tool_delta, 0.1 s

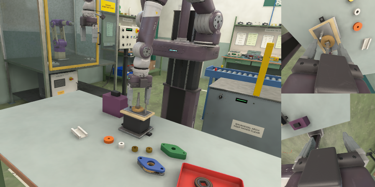R -291 69 1116, 0 100 1, -77 -1 63, 94. L 11 297 778, -1 100 0, -93 -1 -37, 69. Base. Camera 438, 2 31 95, 100 -7 0

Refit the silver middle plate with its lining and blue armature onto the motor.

R500500500500500500500 L503501457500500499500 B500500500
